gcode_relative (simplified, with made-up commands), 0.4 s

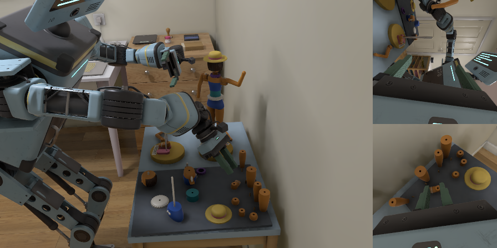R 674 -191 84, 56 -31 -77, -49 -87 1, 24. L 442 271 243, -12 -99 -6, -22 -4 97, 110. Base. Camera 595 -1066 741, -6 87 -49, 100 4 -5

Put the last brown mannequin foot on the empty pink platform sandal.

T1 G91 G1 X14.1 Y-1.1 Z-25.8 A0.3 B0.1 C-0.2 S24.2
